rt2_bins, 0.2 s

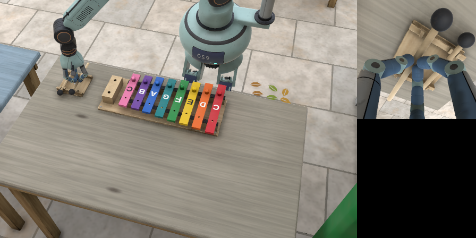R 345 -504 47, 3 0 -100, 0 -100 0, 4, tips 0 -13 146, 7 6 144, -6 6 144. Base. Camera 1298 193 1235, -58 -15 -80, -26 97 0

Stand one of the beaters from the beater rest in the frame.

0 131 145 150 134 91 134 255 128 127 129 130 129 129 127 129 129 128 128 128
